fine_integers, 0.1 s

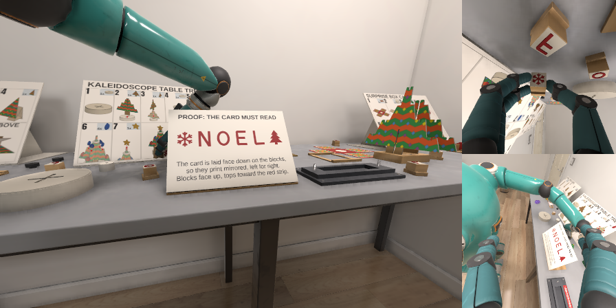R 290 -256 348, 23 89 -39, 95 -11 30, 126, tips 0 -75 146, 12 74 147, -12 74 147. L 641 76 50, 21 64 -74, -96 27 -3, 20, tips 0 18 145, 12 -20 146, -12 -19 146. Base. Camera 180 -20 129, 96 -21 -21, -21 -98 0
29025,-25632,34835,-15329,-16661,-13162,12610,0,-7487,14559,1152,7361,14675,-1151,7361,14675,64136,7641,5017,-15089,19689,5433,2012,0,1793,14461,1152,-1951,14624,-1152,-1905,14604,0,0,0

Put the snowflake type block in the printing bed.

29008,-25583,34845,-15333,-16668,-13159,12610,0,-7487,14560,1151,7360,14675,-1152,7360,14675,64173,7832,7705,-16161,20233,2481,539,0,1333,14310,1151,-1494,14508,-1151,-1547,14498,0,1,0
